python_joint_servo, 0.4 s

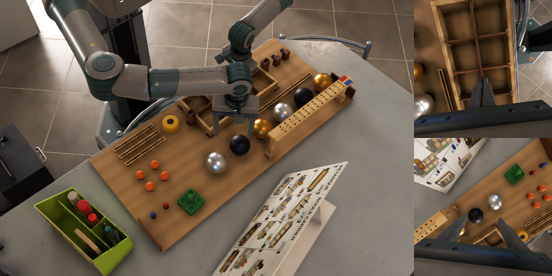R joints 92 17 -93 72 -87 88 -80, 715 -77 1073, 0 0 -100, -71 -70 0, 90. L joints 72 35 -87 115 74 -89 -11, 518 134 946, 0 0 -100, -100 1 0, 4. Torso joints 815. Base. Camera 1197 -598 2181, -40 34 -85, 65 76 0
right.servo_j([1.610, 0.298, -1.629, 1.258, -1.523, 1.538, -1.389])
right.gripper.move(0.090)
left.servo_j([1.263, 0.613, -1.524, 2.012, 1.284, -1.561, -0.188])
left.gripper.move(0.004)
torso.move(0.815)
base.move(0.000, 0.000, 0.000)

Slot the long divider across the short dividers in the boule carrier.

right.servo_j([1.609, 0.297, -1.629, 1.257, -1.523, 1.538, -1.389])
left.servo_j([1.259, 0.611, -1.528, 2.006, 1.278, -1.555, -0.190])
left.gripper.move(0.000)
